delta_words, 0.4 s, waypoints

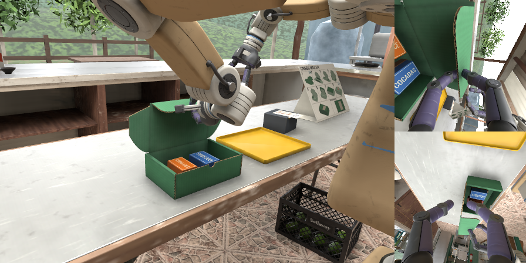R 104 157 885, -44 89 -12, 62 20 -76, 25, tips 0 -21 146, 0 21 146. L -4 180 731, -34 26 90, -18 -96 21, 0, tips 0 9 143, 0 -4 146. Base. Camera 1183, 1 32 95, 100 -4 0

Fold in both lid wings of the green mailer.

R right 0 tipaway 0 open 1t500500500i500500500 L right 11 up 28 near 14 tipnear 6 tipright 4t500474485i500540466 B500500500
